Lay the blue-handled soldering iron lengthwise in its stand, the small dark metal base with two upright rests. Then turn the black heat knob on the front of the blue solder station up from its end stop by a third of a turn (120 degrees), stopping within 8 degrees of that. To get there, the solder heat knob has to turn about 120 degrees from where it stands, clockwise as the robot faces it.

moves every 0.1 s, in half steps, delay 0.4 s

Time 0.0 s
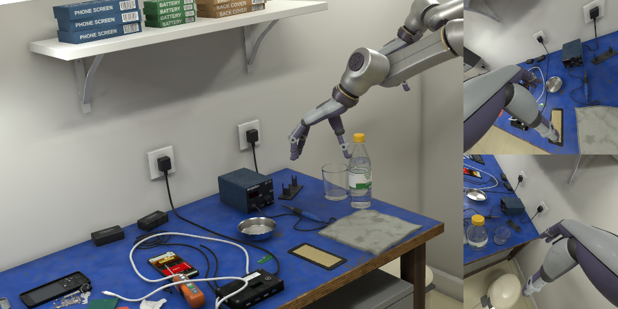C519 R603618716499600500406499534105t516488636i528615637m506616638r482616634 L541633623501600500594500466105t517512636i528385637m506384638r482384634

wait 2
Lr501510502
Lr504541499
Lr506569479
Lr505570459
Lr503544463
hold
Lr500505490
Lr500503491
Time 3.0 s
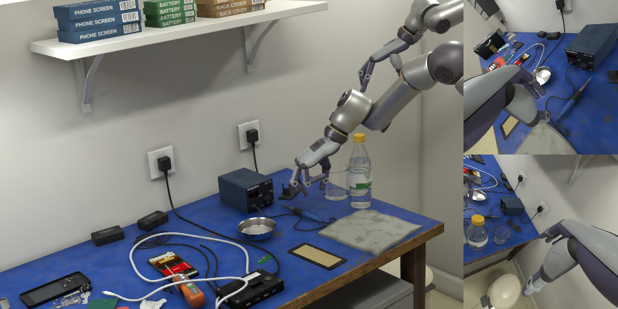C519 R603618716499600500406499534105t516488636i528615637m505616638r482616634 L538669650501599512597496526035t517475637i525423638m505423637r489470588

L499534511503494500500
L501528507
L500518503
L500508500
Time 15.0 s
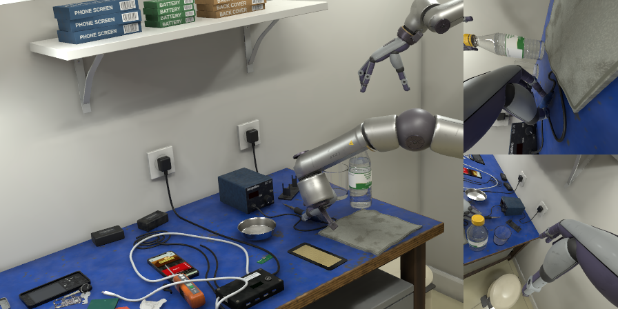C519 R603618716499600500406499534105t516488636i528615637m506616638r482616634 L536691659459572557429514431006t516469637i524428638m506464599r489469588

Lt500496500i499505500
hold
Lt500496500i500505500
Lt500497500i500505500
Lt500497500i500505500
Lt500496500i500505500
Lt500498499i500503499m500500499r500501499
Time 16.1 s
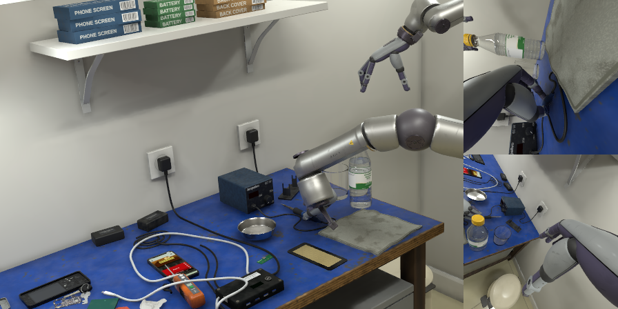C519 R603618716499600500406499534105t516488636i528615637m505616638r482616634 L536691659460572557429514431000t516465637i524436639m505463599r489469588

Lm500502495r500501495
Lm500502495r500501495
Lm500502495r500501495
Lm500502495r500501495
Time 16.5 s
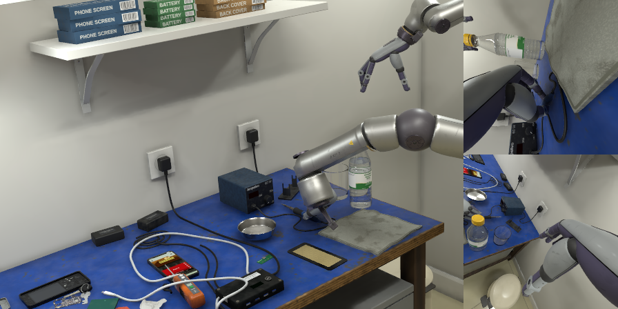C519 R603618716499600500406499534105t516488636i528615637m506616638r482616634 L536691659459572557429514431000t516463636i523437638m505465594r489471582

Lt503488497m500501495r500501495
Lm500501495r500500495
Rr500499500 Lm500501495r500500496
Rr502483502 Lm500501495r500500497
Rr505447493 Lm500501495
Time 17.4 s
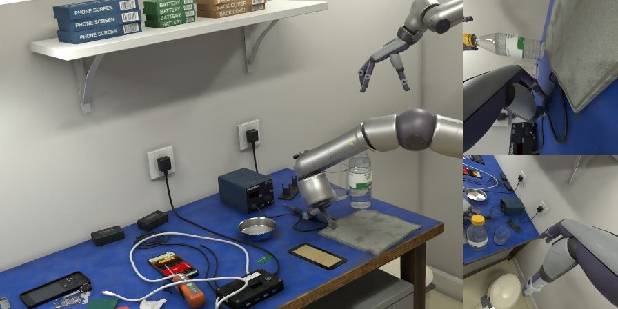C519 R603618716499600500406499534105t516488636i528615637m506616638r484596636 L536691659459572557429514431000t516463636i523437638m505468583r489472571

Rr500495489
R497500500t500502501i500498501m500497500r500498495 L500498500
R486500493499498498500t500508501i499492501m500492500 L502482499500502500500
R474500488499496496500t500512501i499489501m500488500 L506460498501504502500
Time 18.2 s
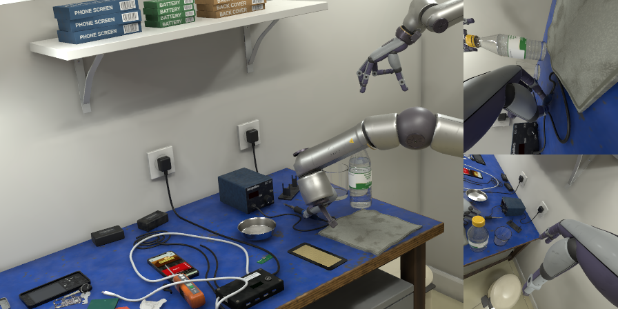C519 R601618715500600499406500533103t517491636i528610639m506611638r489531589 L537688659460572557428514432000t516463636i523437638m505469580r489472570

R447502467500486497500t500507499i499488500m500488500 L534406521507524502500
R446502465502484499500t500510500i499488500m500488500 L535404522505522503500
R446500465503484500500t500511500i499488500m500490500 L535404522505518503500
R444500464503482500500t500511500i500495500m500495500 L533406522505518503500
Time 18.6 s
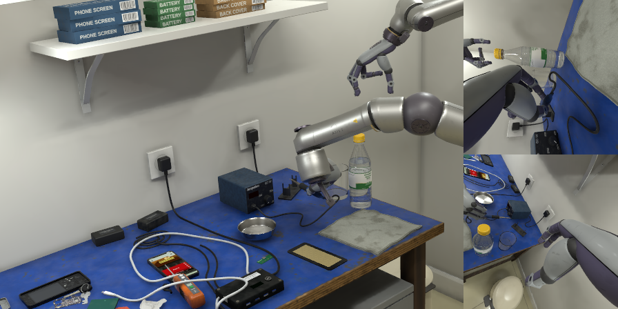C519 R592618710504600499404504528078t517502637i527597638m506596638r489531588 L541671661466569564421516441000t516463636i523437638m505469580r489472570

R446500465501482502500t500510500i500496500m500497500 L531416523507518505500
R444498466501482504500t500501500i500498500m500497500 L530424525508520506500
R446496465500484506500t501513498i499490498m500491497r500499497 L524438519508520509500
R448496465500484506500t500503500i500499500m500499500r500501500 L519454515508516509500
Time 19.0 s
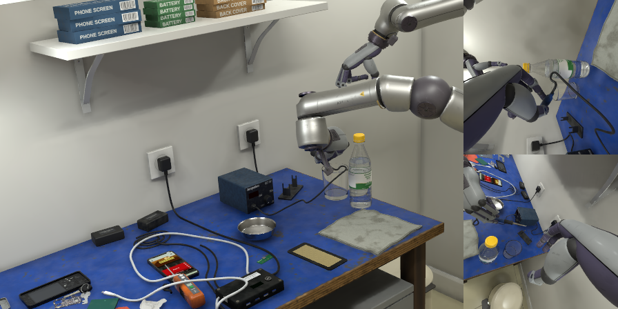C519 R580619702505600501401505516052t517513637i525582638m505582638r489531588 L549650666475565572412516455000t516463636i523437638m506469580r489472570

R451498468498484507500t500509499i500497500m500498499r500500499 L511474509505510506500
R454500469497486508500t499498501i500504501m500505502r500501501
R461504470497488508500i500503500r500500501
R465508472497490508500
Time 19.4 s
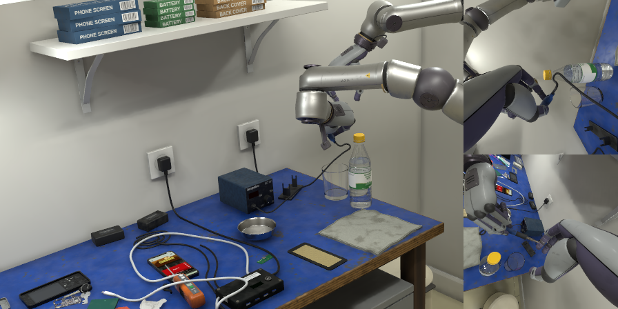C519 R568618694502600502400502503036t517523636i525576637m505576637r489530587 L555634671482560578406513469000t516463636i523437638m505469580r489472570

R472514480495492507500t500499500m500501500
R480520483497494505500
R486522491498496504500
R495522494
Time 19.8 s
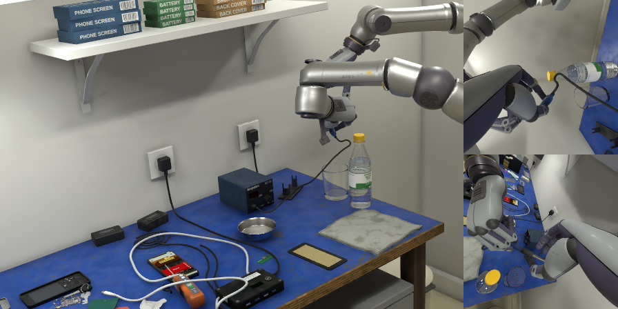C519 R559618687497600500400497493039t517524637i525579638m505579638r489531588 L556632672483558579405511471000t516463636i523437638m506469580r489472570

R499514498
hold
hold
hold
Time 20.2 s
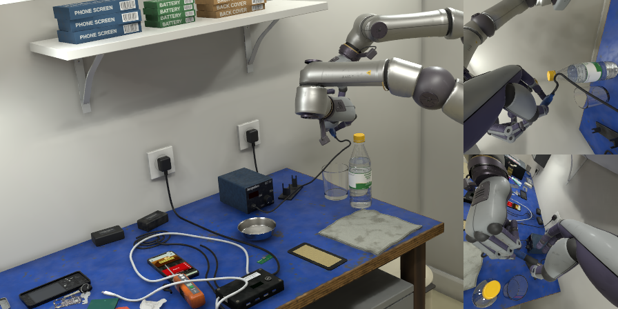C519 R554623684494600498401493489040t516523637i525580638m506580638r489531588 L556632672483558579405511471000t516463636i523437638m506469580r489472570

R499512496500504500500
R498526491499506498500t500504500i500498500m500497500 Lt504487496i499512496m500500499
R498528494i500496500m500496500
R499524498500502500500t500506500m500495500
R499518498i500496500m500495500
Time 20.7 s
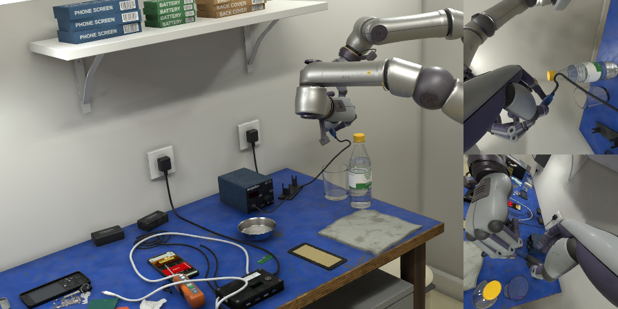C519 R555624684493600498401493489040t516523637i525580638m506580638r489531588 L556632672483558579405512471000t516463636i523437638m506469580r489472570

R499510498t500503500i500496500
R500506500t500504499i500498500m500497499r500500499
Rt500501500m500499500r500500499
Ri500499500r500499500
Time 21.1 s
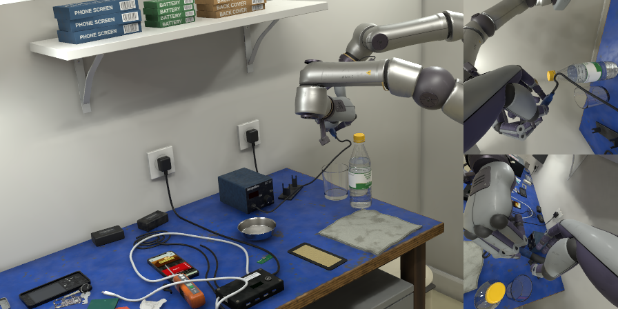C519 R554629683494600497401494492033t517527637i525577638m505576638r489531588 L556632672483558579405512471000t516463636i523437638m505468579r489472570

Rt500501500i500498500m500498500r500500501
Rt500504500i500496500m500495500
Rt500505500i500496500m500495500
Ri500496500m500495500
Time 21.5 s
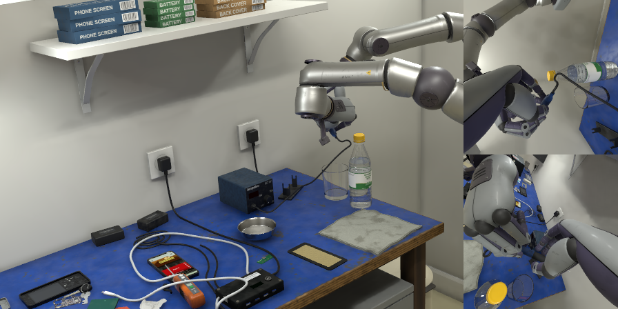C519 R554631682494600498401494492026t517531637i524573638m506572638r489530588 L556632672483558579405512471000t516463636i523437638m505468579r489472570

Rt500504500i500496500m500495500
Rt500504500i500496500m500495500
Rt499500500i500496500m500501500
Ri500496500m500501499
Ri500496500
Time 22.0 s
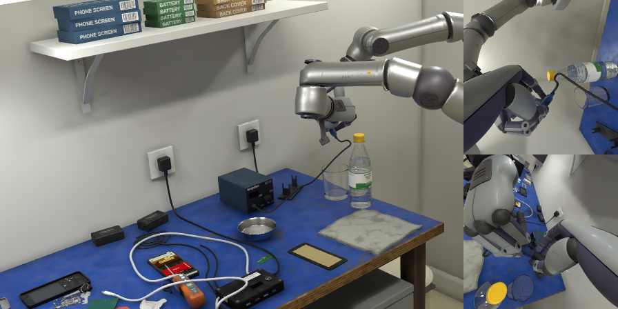C519 R554631682494600498401494492016t517535637i524569638m505567638r489531589 L556632672483558579405512471000t516463636i523437638m506468579r489472570

Rt501508498i500498499m500494498r500500498
Rt502516496i500496498m500491498r500498495
Rt502521493i499493497m500489496
Ri499492497r500499495
Rr500499495
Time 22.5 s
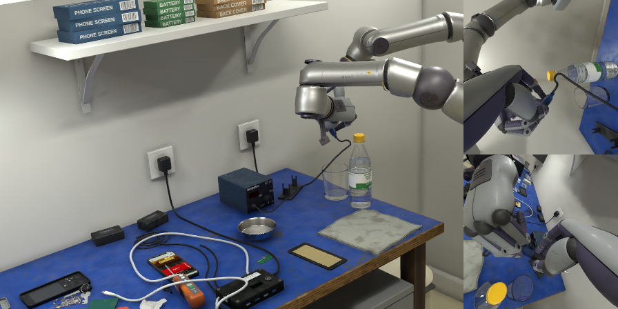C519 R554631682494600498401494492014t516535637i524565638m506567638r489531589 L556632672483558579405512472000t516463636i523437638m506468579r489472570

Rt502518494r500499495
Rr500499495
Rm500489495r500499495
Rr500499495 Lt503491497i499509496
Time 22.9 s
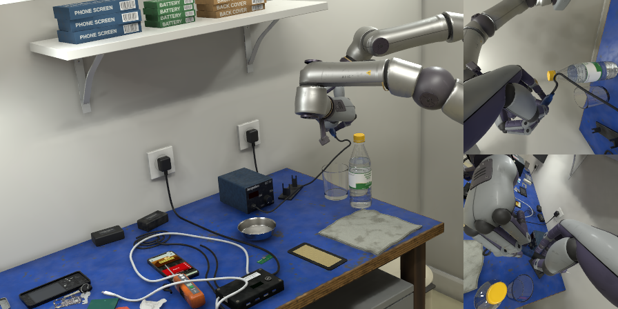C519 R554631682494600498401494492010t517538637i524565637m506565638r489529583 L556632672483558579405512471000t516463636i523437638m505468579r489472570

Rr500499495 Lt501497499i500503499
Rr500500495 Lt500501500i500499500
Lt500501500i500498500
Lt500501500i500498500
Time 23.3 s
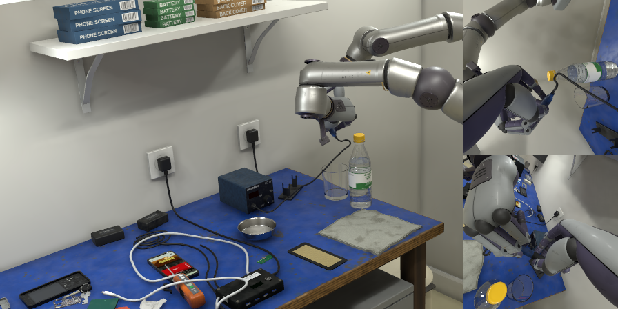C519 R554631682494600498401494492010t517538637i524565637m506565638r489528577 L556632672483558579405512472000t516463636i523437638m505468579r489472570

Lt500501500i500497500
Lt501505500i501493500m500500503r500500503
Lt501508500i501491500m500498510r500499510
Lt501509500m500496512r500499510
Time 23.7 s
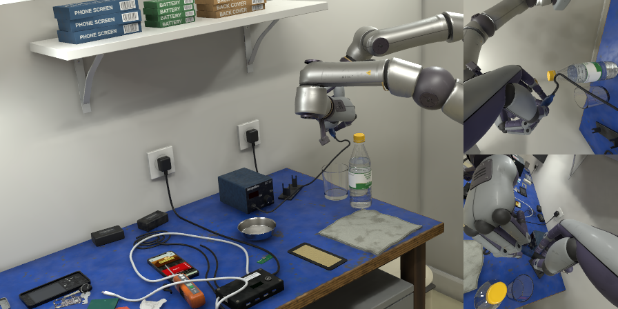C519 R554631682494600498401494492010t517538637i524565637m505564638r489528571 L556632672483558579405512471000t516466637i524436638m505469579r489472570

Lt500504500m500497510r500498510
Lt500499500m500497509r500498509
Lm500498508r500498507
Rt499518494r500500499
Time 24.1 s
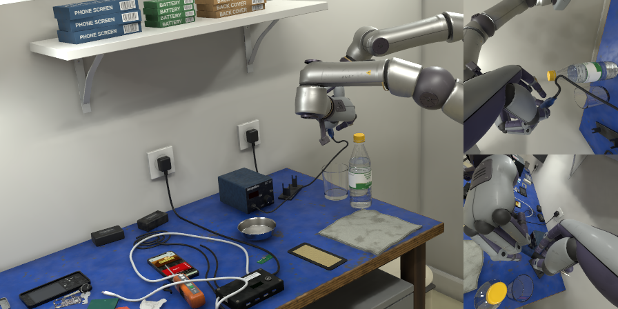C519 R554631682494600498401494492010t518538637i524565637m505564638r489528571 L556632672483558579405512471007t516472637i524428638m505468585r489472576

Lr500499502
hold
L500496497499500498500r500500501
L498476483498494494500
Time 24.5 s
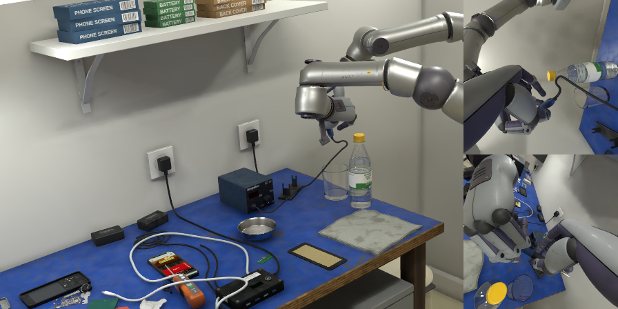C519 R554631682494600498401494492010t518538637i524565637m505563638r489528571 L556632672483558579405512471011t517473637i525426638m506464596r489470587

L495454464495486486500
R500498500 L488452452492472475500
R497500503500502500500 L476466452488460465500
R488506508497510505500 L468482454486452459500
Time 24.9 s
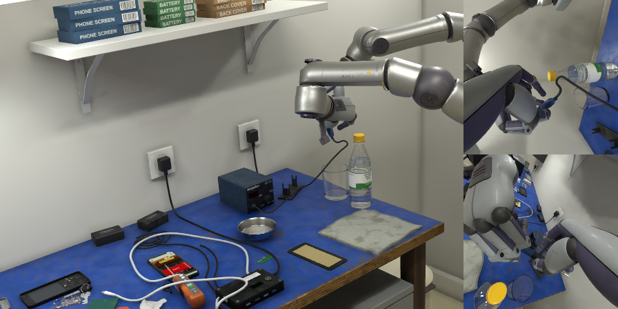C519 R554631683494600498401494492010t518538637i524565637m505563638r489528570 L556631671484559579405512471011t517472637i525426638m506464598r489469588

R478514517495520510500 L462498456486450459500
R474526525494526511500 L455512457488448462500
R475540530492528512500 L449520457490444467500
R481554530492524512500 L445528458491442468500
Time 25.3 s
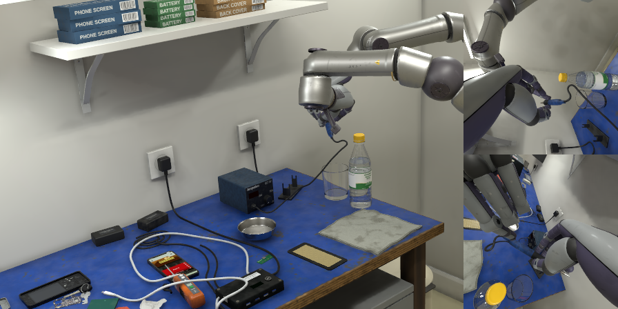C519 R553631683493600498400493493010t518538637i524565637m506563638r489528570 L552623661479568570419528448011t517472637i525426638m505464598r489469588

R488564526492516509500t498518494 L445534461492444470500
R493578522492510507500 L442544461495442470500
R492580521491508505500 L443552462496440471500
R483576520493506504500 L444560464498440473500
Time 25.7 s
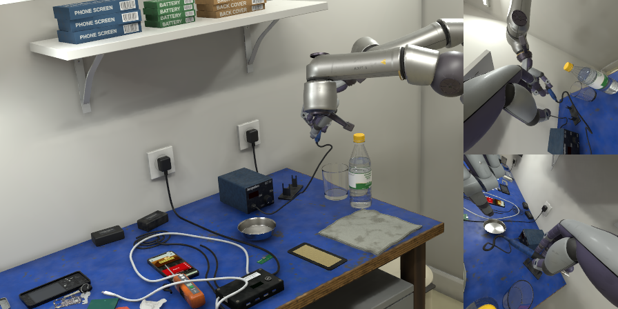C519 R547639689483598494402484515010t518538637i524565637m505564638r489528570 L541627650475581552462541417011t517472637i525426638m506464598r489469588

R471570525494506505500 L448564471500442473500
R458560531495508507500 L458564476500448476500
R448554540498512510500 L464562481503452479500
R444546546502512514500 L475552487504462483500
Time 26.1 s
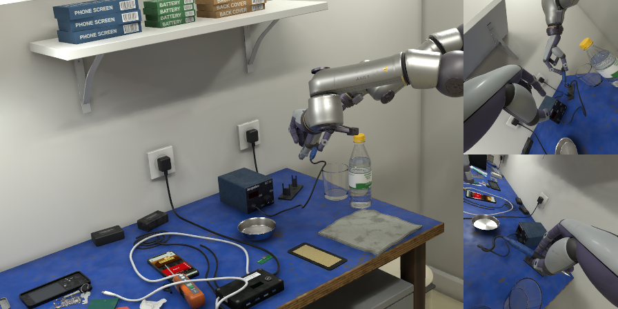C519 R545654693480597490404482521010t517538637i524565637m505564638r489528570 L529637642474588540504542410011t517472637i525426638m505464598r489469588

R444544549505514514500 L482542492502472487500
R455538542503512513500 L492522497500484494500
R467536532504508510500
R480530523504506507500 L501500502
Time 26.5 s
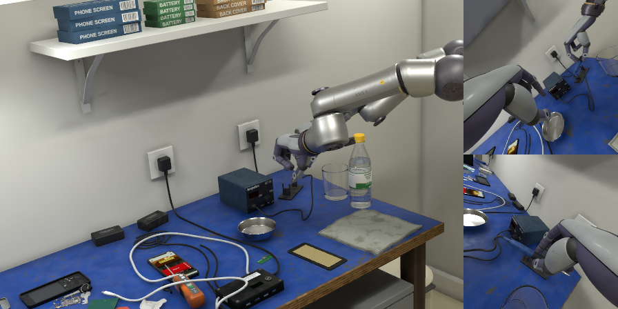C519 R536667699475596489406479528010t517538637i524565637m506564638r489528570 L521651636477592533545540420011t517472637i525426638m506464598r489469588

R488526511
R494514505500502503500
hold
hold
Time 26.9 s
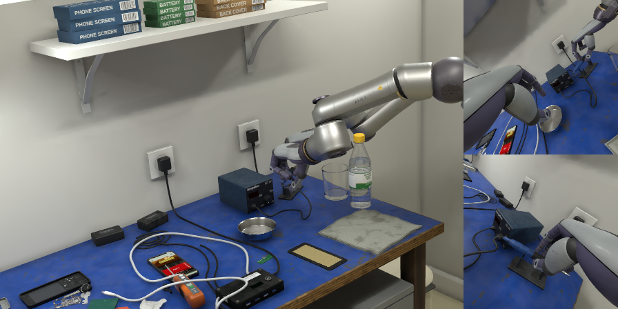C519 R528676707467594494410471534010t517538637i524565637m505564638r489528570 L519655635478593531554538425011t517472637i525426638m505464598r489469588

hold
R502500496498502501500
R502502493497506503500
R502508496
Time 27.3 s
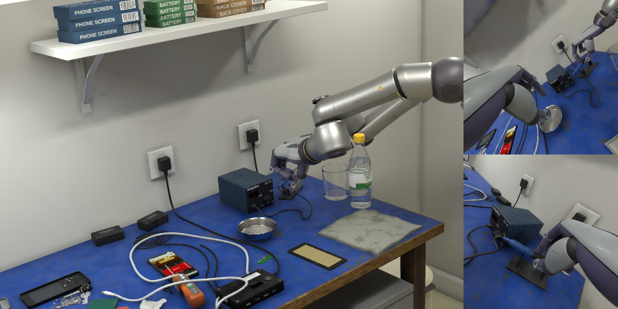C519 R527679708466594494411470535010t517538637i524565637m506564638r489528570 L519655635478593531554538425011t517472637i525426638m505464598r489469588

R500514500
R500516500
R500514500
R500514500
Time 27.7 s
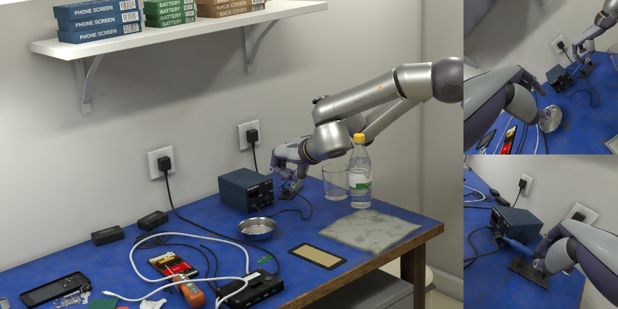C519 R527679707465593494413469537010t517538637i524565637m506564638r489528570 L519655635478593531554538425011t517472637i525426638m505464598r489469588

R500512500
R499508498
R500504500
Rt498517494m500489494
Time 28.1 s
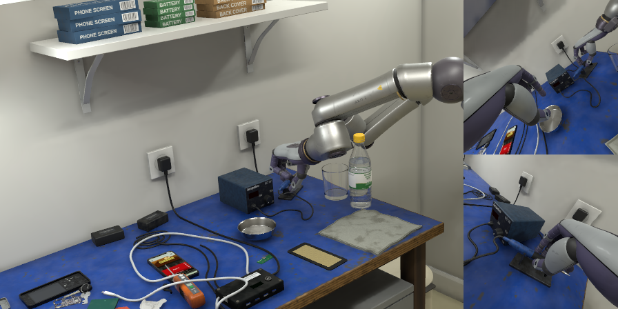C519 R527683708465593494413469538010t517538637i524565637m505564638r489528570 L519655635478593531554538425011t517472637i525426638m506464598r489469588

hold
Rt498513496i500494498m500492496
Rt499504499i500498499m500497499
Rt500499500i500501500m500501500
Rt500499500i500501500m500501500
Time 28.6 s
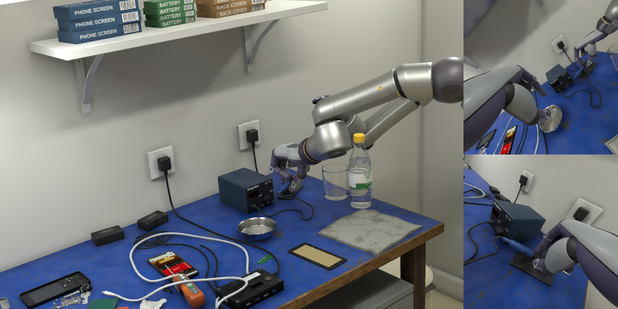C519 R527683708464593494413469537010t517538637i524565637m505564638r489528570 L519655635478593531554538425011t517472637i525426638m505464598r489469588

Rt500498500i500502500m500502500
Rt500498500i500502500m500502500
Rt500494500i501506500m500507500r500500503
Rt500493500i501508500m500508500r500501510
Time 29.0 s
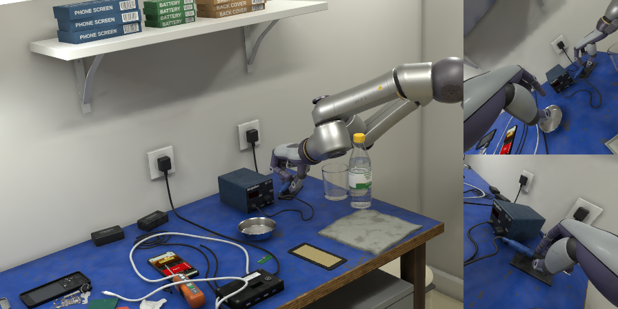C519 R527684708464593494413469538013t517536637i524566638m506565638r489528570 L519655635478593531554538425011t517472637i525426638m505464598r489469588

Ri501506500m500507500r500501510
Rr500502510
Rr500502509
Rr500502507
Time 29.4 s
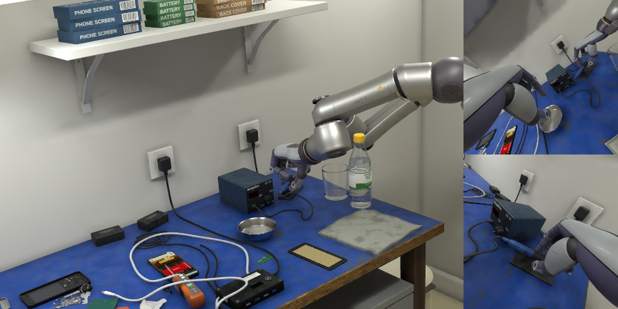C519 R527684707465593494413469537021t517532637i524570638m505570638r489528572 L519655635478593531554538425011t517472637i525426638m505464598r489469588

R500496500
R501482502r500501502
R505466503
R512448508
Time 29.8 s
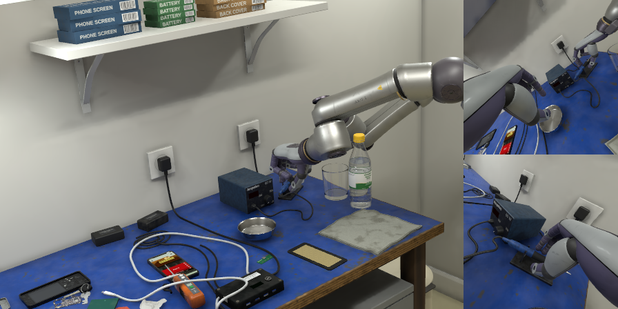C519 R527684707465593494413469537030t517528637i525575638m506575638r489530586 L519655635478593531554538425011t517472637i525426638m505464598r489469588

R520436514502502499500
R536432532503508497500
R551434546503512497500
R561438555504514499500
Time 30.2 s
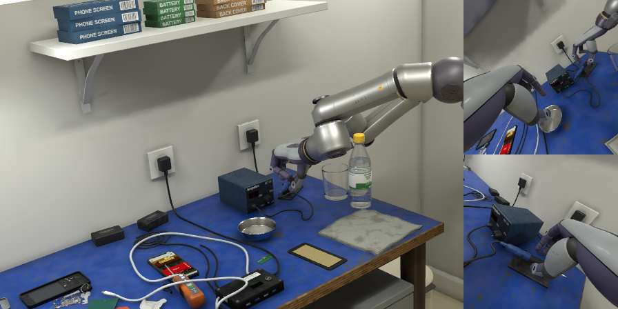C519 R528679708464593494413469537030t517528637i525575638m505575638r489531588 L519655635478593531554538425011t517472637i525426638m505464598r489469588

R564444555506514500500
R559450552503512500500
R551456543503508500500
R542464535
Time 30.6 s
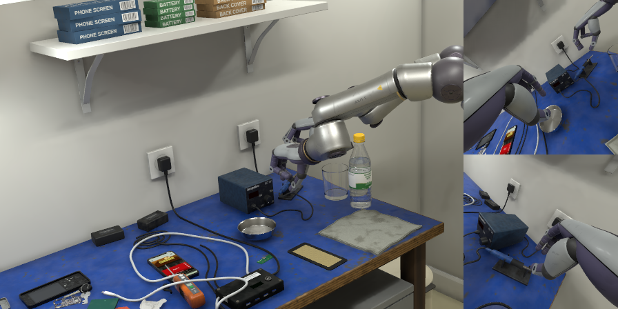C519 R536664716465594498415469542030t517528637i525575638m505575638r489531588 L519655635478593531554538425011t517472637i525426638m505464598r489469588

R532472528502502499500
R517486514
R507496505502500499500
hold
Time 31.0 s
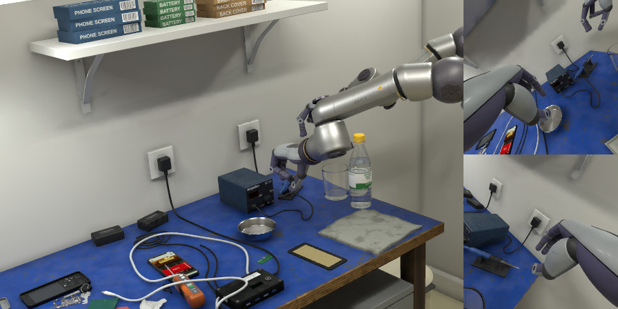C519 R548653727464593504419467548030t517528637i525575638m506575638r489531588 L519655635478593531554538425011t517472637i525426638m506464598r489469588

hold
R499502498
Lt516494500i501487501m500497508r500500502
Lt543473491i504460498m500471534r500492519
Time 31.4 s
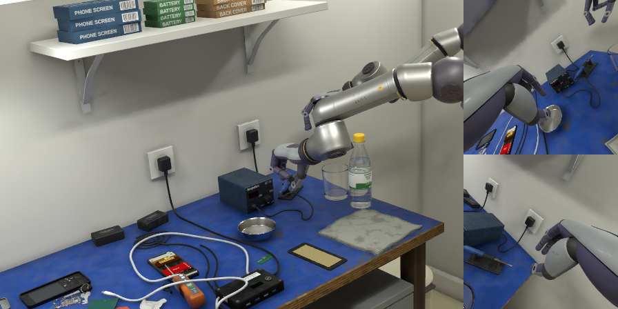C519 R551651730465593505419467548030t517528637i525575638m506575638r489531588 L519655635478593531554538425011t517472637i525426638m505464598r489469588

Lt555451475i507433483m500415541r496445546
Lt541436457i507435472m500385514r492400536
Lt504434450i505457473m500397482r490388503
Lt492458465i503479481m500442471
Lt487480485i501494494m500487491
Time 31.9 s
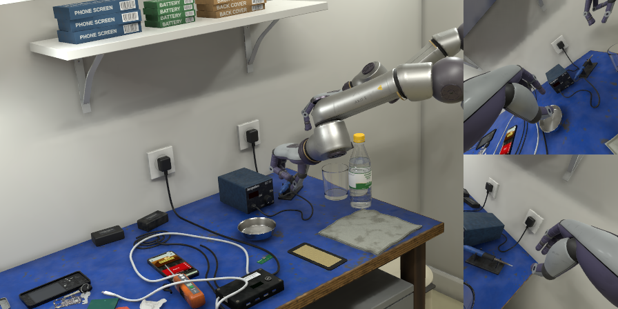C519 R551651730465593505419467548030t517528637i525575638m505575638r489531588 L519655635478593531554538425014t534466637i526412639m505458609r489468593

Lt492497501i500503503m500508507r499490491
Lt494508512i498512512m500555527r502518512
Lt488516518i497524520m500608505r508580520
Lt479522518i498521516m500620464r510619485
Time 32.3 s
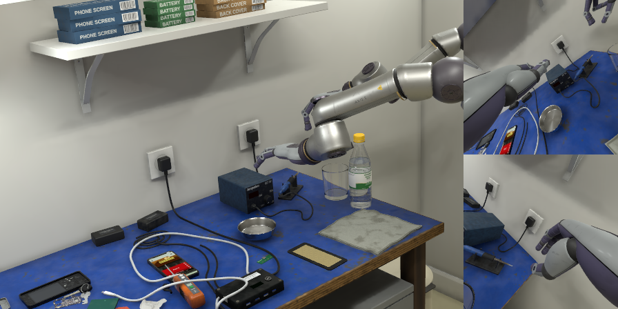C519 R551651730465593505419467548030t517528637i525575638m505575638r489531588 L519655635478593531554538425032t570391584i533346611m505338619r479355621

Lt476519513m500583448r508604451
Lt483512507i499511506m500532458r504555445
Lt492503500m500506485r501514473
Lt499502499m500503490r500503490
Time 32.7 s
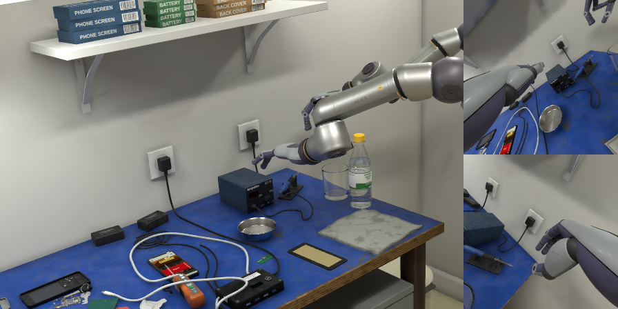C519 R551651730465593505419467548030t517528637i525575638m505575638r489531588 L519655635478593531554538425006t559395593i532356620m505388643r481371629

L498502504t500502498m500502493r500501494
L493520519500504497500
L488540537500508497500
L486560554500508497500
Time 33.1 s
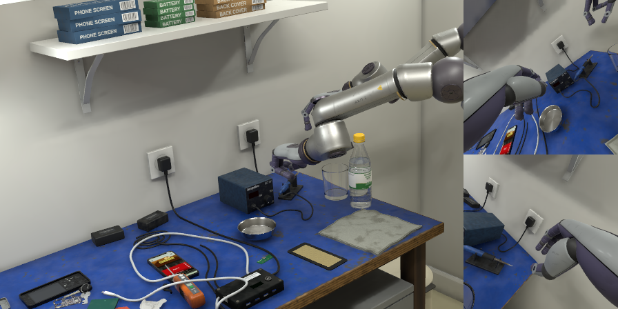C519 R551651730465593505419467548030t517528637i525575638m506575638r489531588 L519655635478593531554538425000t536412605i529375633m506471590r489474583

L486568563499508498500
L485576568498508501500
L487576573500508503500
L488568566501506502500
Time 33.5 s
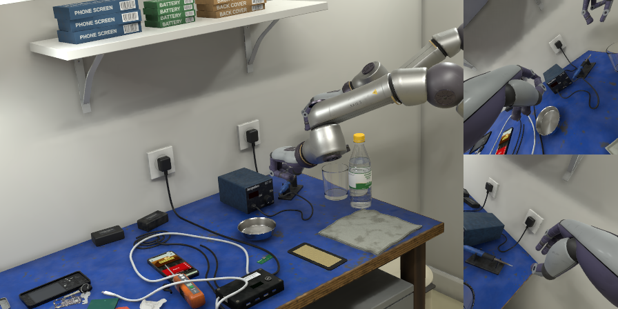C519 R551651730465593505419467548030t517528637i525575638m506575638r489531588 L518661641480593532552537423000t536414603i529376633m505473584r489475577

L488560556501504502500
L486550542
L488538529
L493520514
